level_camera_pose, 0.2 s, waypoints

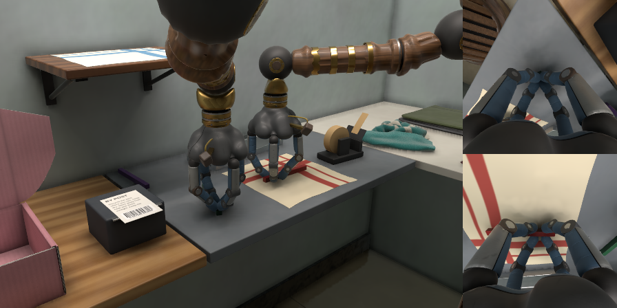R 105 412 982, 0 100 0, -99 0 14, 19, tips 0 -21 178, 19 -1 178, -1 18 178, -18 0 178. L -33 406 804, 0 100 0, -81 0 -59, 6, tips 0 13 176, 11 0 174, 0 -13 175, -11 0 174. Base. Camera 432, 0 34 94, 100 1 0
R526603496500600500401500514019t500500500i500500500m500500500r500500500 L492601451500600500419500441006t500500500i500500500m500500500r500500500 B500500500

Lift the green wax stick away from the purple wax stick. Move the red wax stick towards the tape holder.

R526603496500600500401500514005t500507497i489507494m507490495r509493495 L492601451500600500419500441007t500499499i501500501m500501500r499500501
